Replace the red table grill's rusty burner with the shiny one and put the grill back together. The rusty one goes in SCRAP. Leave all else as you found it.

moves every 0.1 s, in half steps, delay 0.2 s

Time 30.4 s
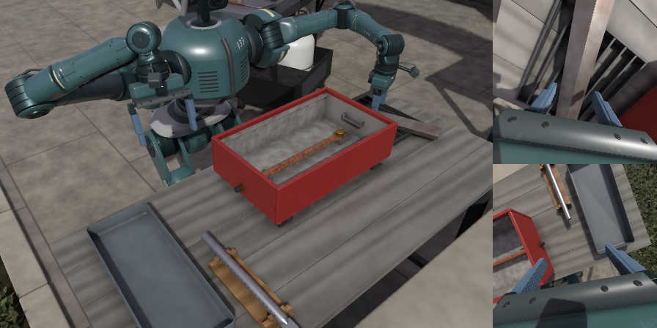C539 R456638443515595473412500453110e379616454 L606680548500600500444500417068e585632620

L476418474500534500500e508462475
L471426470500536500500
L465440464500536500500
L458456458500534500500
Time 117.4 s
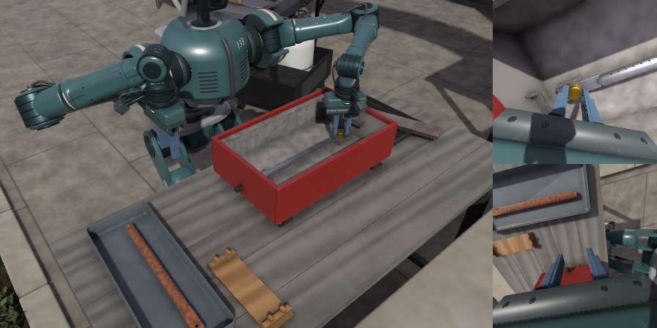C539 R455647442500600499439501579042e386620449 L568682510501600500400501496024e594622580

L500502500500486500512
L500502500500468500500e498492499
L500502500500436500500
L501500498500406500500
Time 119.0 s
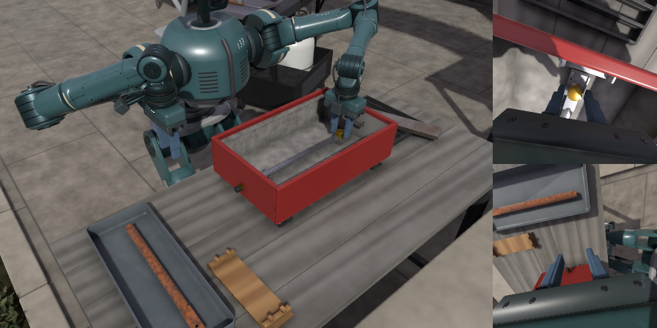C539 R455647442500600499439501579042e386621449 L568682510500600500582500443036e592617580

L500500500500392500500
L500500500500390500500
L500500500501390498500e496488499
L500500500501392498500
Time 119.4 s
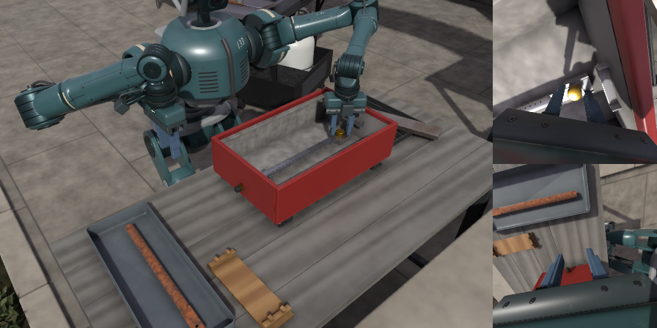C539 R455647442500600499439501579042e386620449 L568682510500600500599500511036e592615580

L500500500500392500500
L500500500500392500500e496486499
L500500500500390500500
L500498500501390498500
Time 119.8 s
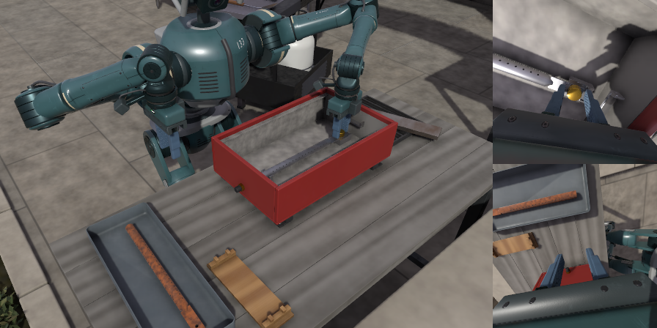C539 R455647442500600499439501579042e386620449 L568682510500600500552500586036e591612580

L500500500501392498500
L501500498500390500500e494484498
L500500500500390500500
L500498500500398500500
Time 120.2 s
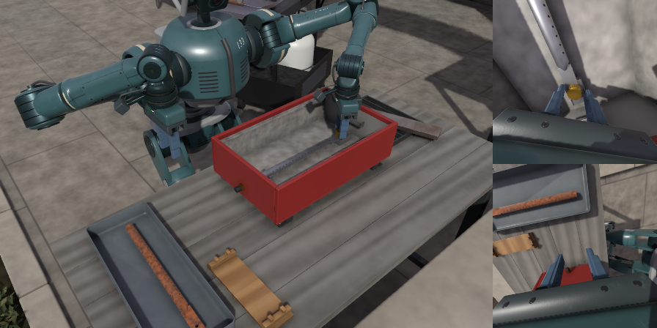C539 R455647442500600499439501579042e386620449 L568682510500600500482500598036e590611579

L500500500500436500500
L500500500500476500500
L500500500
hold
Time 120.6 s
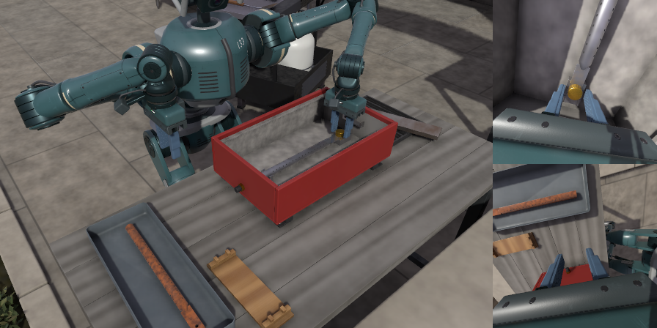C539 R455647442500600499439501579042e386620449 L568682510500600500431500572036e590608579

L502500501500504500464
L502500501500514500500
L500500500500530500500
L500502500500560500500e501502498
L500502500500586500500
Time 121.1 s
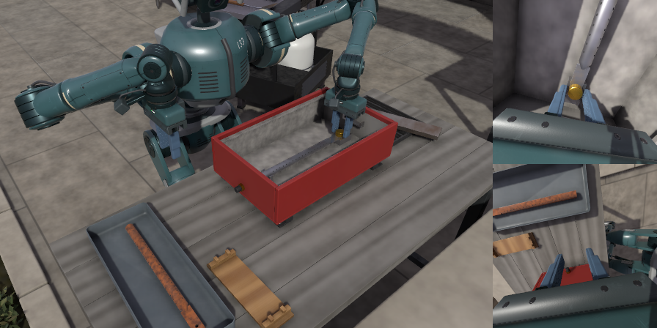C539 R455647442500600499439501579042e386620449 L568682510500600500433500575027e590609579

L500502500500600500500
L500502500500602500500
L500502500500602500500
L499502502500602500500e502508501
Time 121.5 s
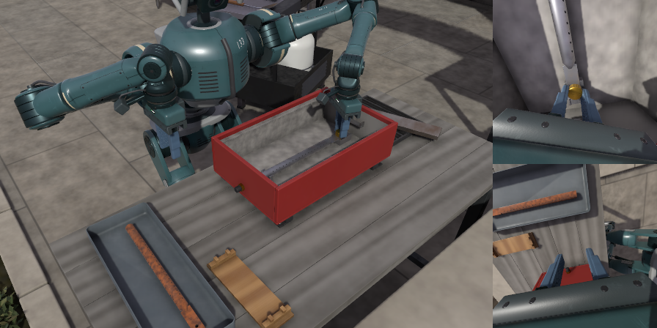C539 R455647442500600499439501579042e386620449 L569682510500600500484500599024e590610579

L499502502500602500500
L499502502499602502500
L499502502499602502500
L499502502500602500500e502506501
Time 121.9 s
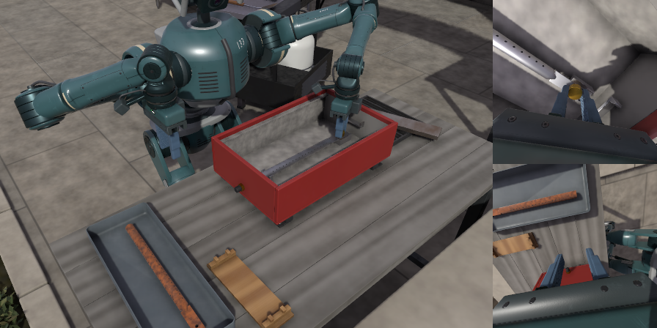C539 R455647442500600499439501579042e386621449 L568682509501600500565500576024e591613580

L499502504500602500500
L501502504502602501500
L501502504502600501500
L501502504502600501500e502506501
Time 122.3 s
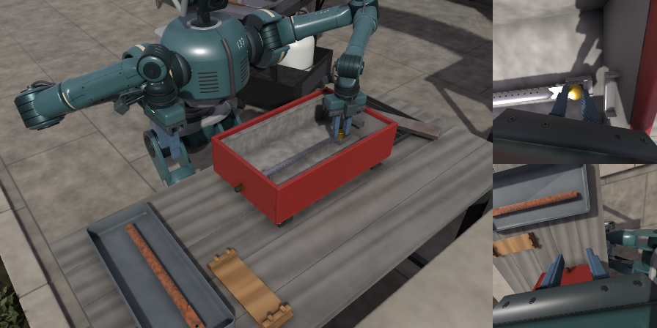C539 R455647442500600499439501579042e386620449 L568682509501600499599499511024e592615580

L501502504502602501500
L501502502502602501500
L503502503502602501500
L503502503502598501500e501504502
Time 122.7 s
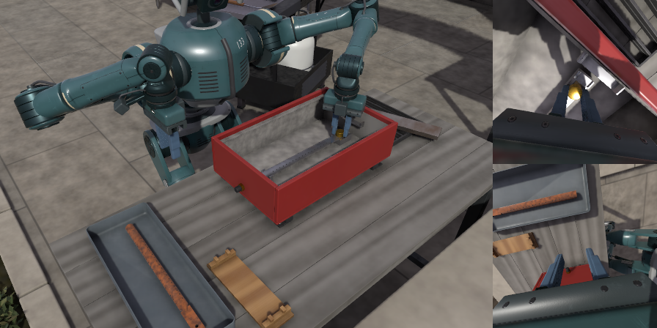C539 R455647442500600499439501579042e386620449 L568682509500600499579499439024e592617580

L503502503502586501500
L503502503502572501500
L501502502500566500500
L501502502500562500500
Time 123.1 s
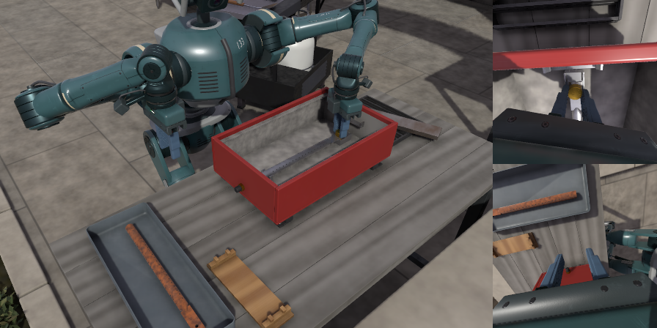C539 R455647442500600499439501579042e386621449 L568682510500600500524500403024e593619580

L498500499500476500500
hold
hold
L500500500
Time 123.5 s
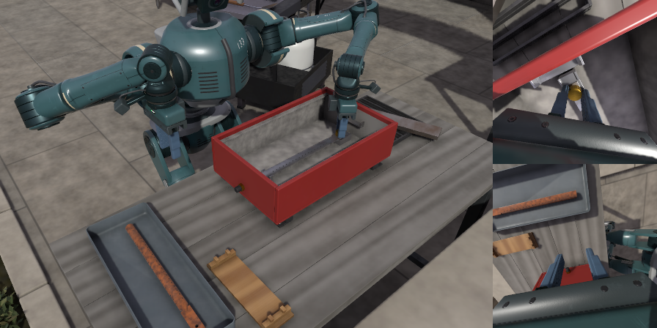C539 R455647442500600499439501579042e386620449 L568682510500600499508499400025e593620580

hold
L500500500500504500500
L500500500500516500500
L500500500500528500500e499496498
L500500500500532500500
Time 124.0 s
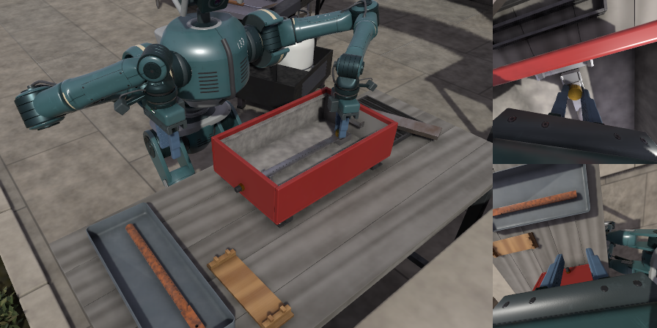C539 R455647442500600499439501579042e386620449 L568682510500600499516499401024e593620580

L500500500500526500500
hold
hold
L500500500500502500518
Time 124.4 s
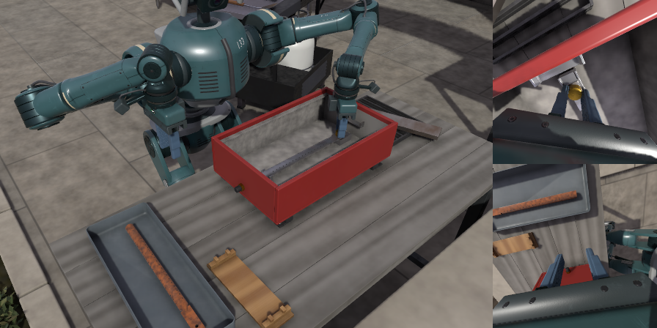C539 R455647442500600499439501579042e386620449 L568682510500600499497499400024e593619580

hold
hold
hold
L500496500
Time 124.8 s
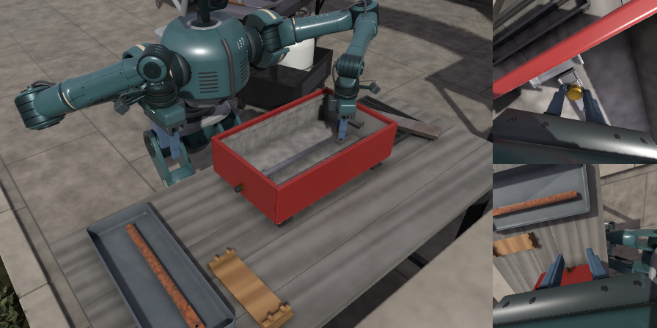C539 R455647442500600499439501579042e386620449 L568682510500600499495499400042e593619580

L500478500502500501500
L500456500
L501430498501506498500
L502412501501514496500
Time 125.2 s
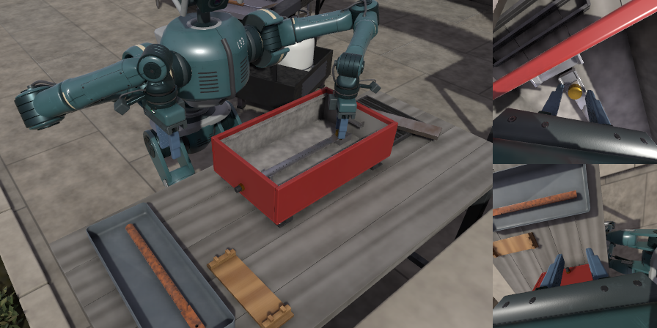C539 R455647442500600499439501579042e386620449 L568679510500600500495500400042e593618580

L512404510499520496500e488462513
L525410522498522493500
L547440545498524493500
L566474566498524493500
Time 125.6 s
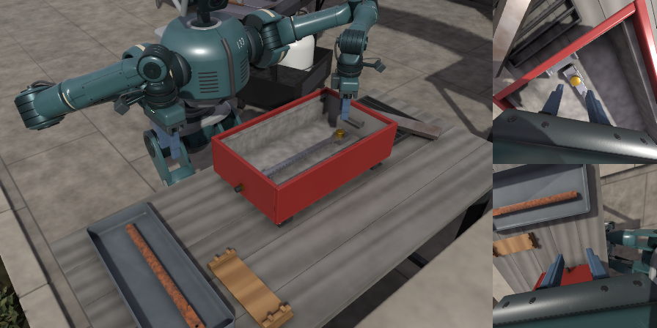C539 R455647442500600499439501579042e386621449 L569662510503600500486500401042e591612582

L577496577498522493500
L577504577498520493500
L576506579498520491500
L575506577500520492500
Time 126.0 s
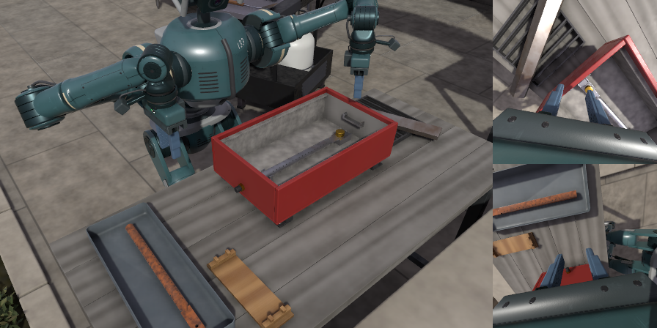C539 R455647442500600499439501579042e386621449 L584654525509600496467499406042e590618602

L574506574500520494500
L568506571497520495500
L555504558497516495500
L538502539499510496500
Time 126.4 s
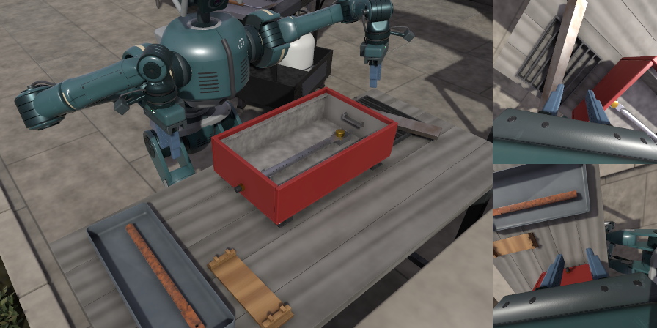C539 R455647442500600499439501579042e386621449 L601655542513599493453500411042e586628617

L520502518
hold
L500500500500500500500
hold
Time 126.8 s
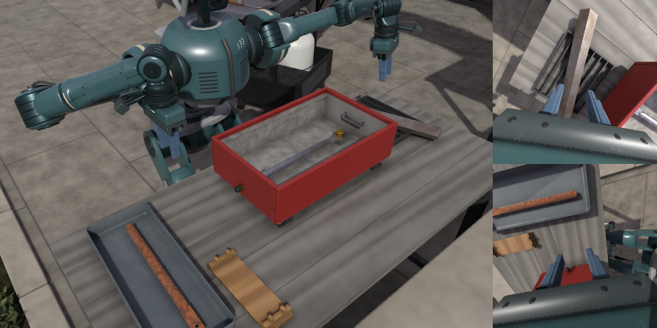C539 R455647442500600499439501579042e386621449 L608656549514599491448500415042e585630621

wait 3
L500516500501500502532
L500536500503500505500
L499552502506500508500
L497560503505502510500
